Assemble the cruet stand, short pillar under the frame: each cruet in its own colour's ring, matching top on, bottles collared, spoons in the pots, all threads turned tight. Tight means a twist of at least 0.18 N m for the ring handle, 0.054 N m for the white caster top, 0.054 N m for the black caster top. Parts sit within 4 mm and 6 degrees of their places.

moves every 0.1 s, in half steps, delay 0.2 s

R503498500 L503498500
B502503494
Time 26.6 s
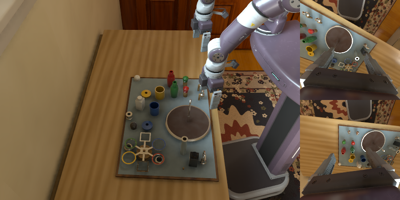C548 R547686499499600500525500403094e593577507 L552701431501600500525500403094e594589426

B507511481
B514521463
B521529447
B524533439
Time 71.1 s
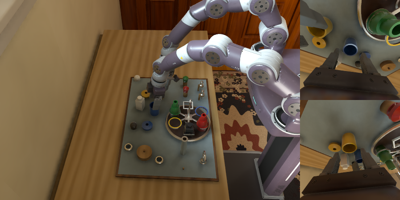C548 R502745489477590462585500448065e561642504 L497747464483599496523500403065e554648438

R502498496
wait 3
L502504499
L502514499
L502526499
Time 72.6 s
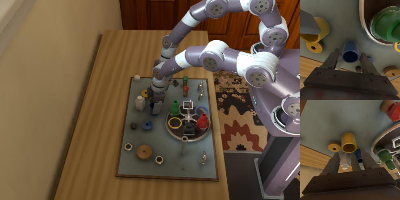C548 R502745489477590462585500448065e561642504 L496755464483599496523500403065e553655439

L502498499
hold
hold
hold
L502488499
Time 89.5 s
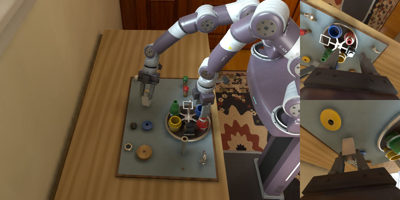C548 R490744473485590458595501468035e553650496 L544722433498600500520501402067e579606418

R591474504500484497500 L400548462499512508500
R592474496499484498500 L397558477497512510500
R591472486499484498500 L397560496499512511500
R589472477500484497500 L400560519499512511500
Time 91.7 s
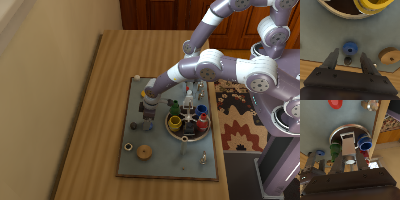C548 R536736463498590456600501497035e577628491 L488756442483599500498500400067e547653425

R502524499 L503516500
R503532500 L503520500
R503534500 L503520500501500502500
R503530500 L500516500
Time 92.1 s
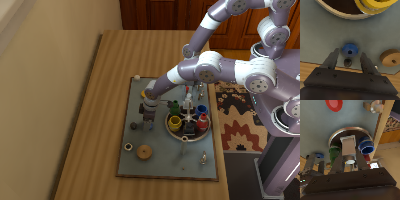C548 R536742463498590456600501497035e574633491 L488760442484599500498500400067e546657425

R502516499 L502510499
R502506499 L502506499
hold
R503498500
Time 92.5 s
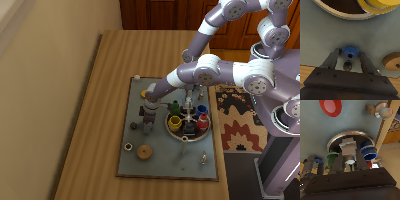C548 R536748463498590456600501497035e573636491 L488763442483599501498500400067e546659425

R503498500500500500511 L503498500500502500470
hold
L502498499500500500500
hold
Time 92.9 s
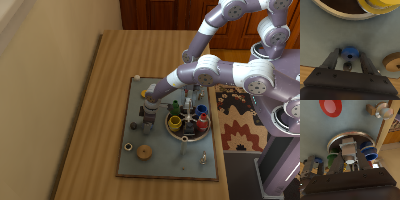C548 R536748463498590456600501497046e573636491 L488763442483599501497500400049e546659425

hold
hold
R502484499 L503488500
R502466499 L504474502
R502452499 L509452508
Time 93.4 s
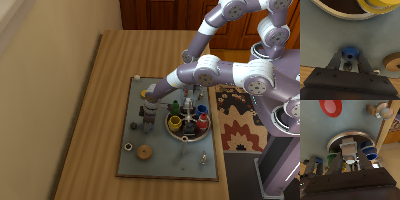C548 R536748463498590456600501497046e573636491 L488763442483599501497500400049e546659425

R506448501 L517434522
R512460516503502500500 L534426549
R522480534507506499500 L550432573
R536494561513512497500 L563446588
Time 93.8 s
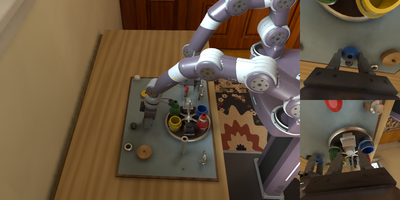C548 R536738463497590456600501497046e577628492 L490753446483598501497500400049e549647428

R547500585519518498484 L569460593
R558504602523520497500 L580466587
R561508605523520494500 L591468573
R559512599523520494500 L605466544
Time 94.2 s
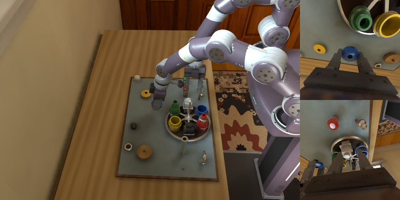C548 R544737478494594466599501487030e584623497 L503742464483598500497500400049e559638439

R551516583521518494500 L610464512
R535520554515512496500 L613466479e556428493
R520520528510506497500 L609472454e553432480
R509512511 L605482439e551442474
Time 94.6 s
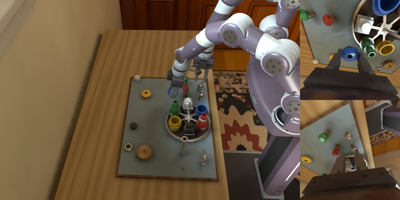C548 R555740498494598480596501473030e587621503 L525735472482598501497500400049e571624441

L598496434e544458475
L583518444
L566538458
L537540476
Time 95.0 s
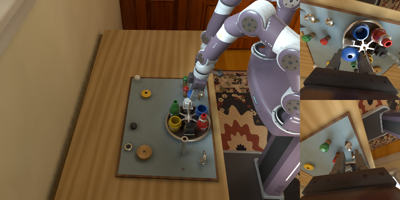C548 R556742500495598483596500472030e585622504 L546733460482598501497500400049e581616437

L516532488
L505520496
L503510498
L503504498
